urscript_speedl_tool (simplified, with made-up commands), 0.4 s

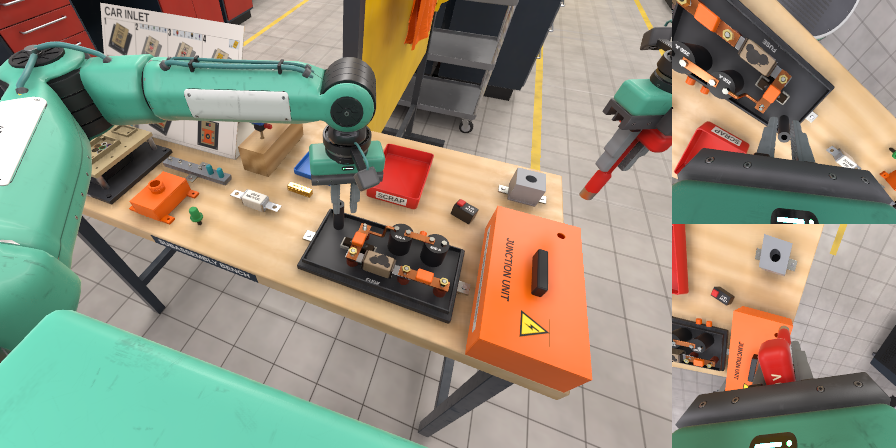R 431 326 395, 0 100 0, 100 0 5, 21. L 15 426 396, 0 100 0, -100 0 -9, 19. Base. Camera 542, 0 77 64, 100 0 0

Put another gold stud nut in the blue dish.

right: speedl(in_tool([-0.001, 0.002, 0.000, 0.00, 0.00, 0.00]), a=5)
right: rq_move(255)
left: speedl(in_tool([0.108, -0.025, 0.046, -0.01, -0.01, 0.35]), a=5)
left: rq_move(211)
set_base([0.000, 0.000, 0.000])
